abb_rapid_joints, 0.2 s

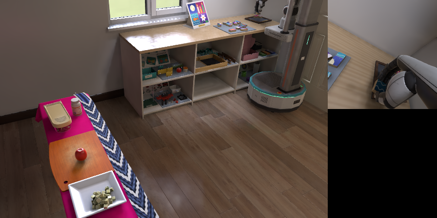R joints 4 -7 134 -24 20 21, 537 -36 150, -1 1 -100, 97 -25 -1, 35, tips 21 38 177, 34 94 178, 9 95 178, -14 61 80, -31 60 72. Torso joints 486. Base. Camera -2009 2561 1005, 74 -39 -54, -46 -89 1
MoveAbsJ [4.3,-6.8,134.2,-24.4,20.5,21.5], vmax, fine, tool0;
g_MoveTo 34.7;
Set_thumb [21.4,38.4,176.9];
Set_index [33.5,94.3,178.4];
Set_middle [9.0,94.6,178.0];
Set_ring [-14.0,60.6,79.5];
Set_little [-31.3,59.6,72.3];
Set_torso [485.6];
Set_base [0.0,0.0,0.0];

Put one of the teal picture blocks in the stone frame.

MoveAbsJ [8.0,-4.2,134.4,-9.2,14.7,3.4], vmax, fine, tool0;
g_MoveTo 19.7;
Set_thumb [22.4,49.4,174.7];
Set_index [32.8,88.7,177.2];
Set_middle [8.4,89.2,176.5];
Set_ring [-14.0,60.2,79.9];
Set_little [-30.8,59.6,72.4];
Set_base [0.1,-0.1,0.0];
